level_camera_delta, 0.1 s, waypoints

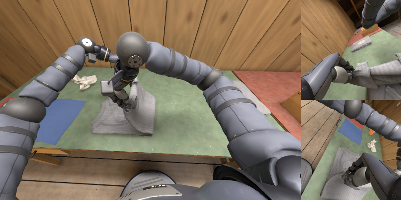R -107 305 250, 18 98 -1, -94 17 30, 0, tips 14 35 124, 21 48 125, 2 48 125, -13 46 122, -28 49 109. L -94 305 456, 37 93 -2, -90 35 -27, 1, tips 14 -38 125, 20 -54 127, 3 -53 127, -13 -48 122, -28 -49 109. Base. Head -12 48. Camera 1337, 0 74 67, 100 0 0

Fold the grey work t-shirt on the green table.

R457532503500500498500t505534484i498482491m503492495l500501501 L458533505500500501499t506462480i499524490m502512494r500502500l500500500 B500500500 E499499
